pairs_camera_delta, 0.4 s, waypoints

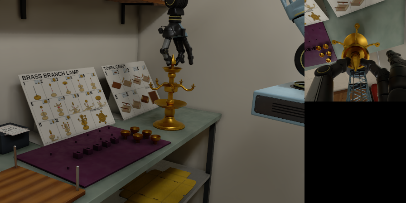R 97 -192 1534, -5 97 22, 76 -11 64, 23, tips 0 -24 175, 30 98 176, 0 23 177, -30 94 176. Camera 476, 5 -97 -23

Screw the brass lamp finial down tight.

position x=-1 y=-1 z=+1 rotation rx=-1.5 ry=+42.2 rz=+9.1 grip=-15 thumb thumb_x=+0 thumb_y=+24 thumb_z=-10 index index_x=+0 index_y=+0 index_z=+0 middle middle_x=+0 middle_y=-37 middle_z=-18 ring ring_x=+0 ring_y=+0 ring_z=+0
